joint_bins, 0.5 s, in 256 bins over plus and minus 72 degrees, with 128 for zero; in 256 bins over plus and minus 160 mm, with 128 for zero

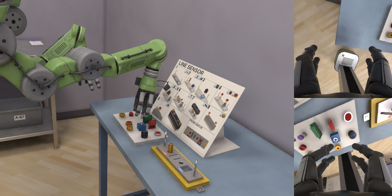R joints -20 40 50 9 118 150 -120, 568 -16 107, -24 -9 -97, -18 -97 14, 46, tips 19 -31 146, 18 31 147, -18 31 147, -18 -31 146. L joints 31 -38 86 75 124 156 -165, 406 338 106, 19 -10 -98, 28 -95 15, 126, tips 18 74 147, 18 -74 147, -18 -74 147, -18 74 147. Torso joints 728. Base. Camera 231 -1022 598, 31 87 -38, 95 -31 6

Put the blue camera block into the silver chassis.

128 134 114 130 137 122 101 93 128 128 128 128 128 128 128 128 128 128 128 128 128 127 129 127 129 126 129 255 128 128 128 128 128 128 128 128 128 128 128 128 128 128 128 128
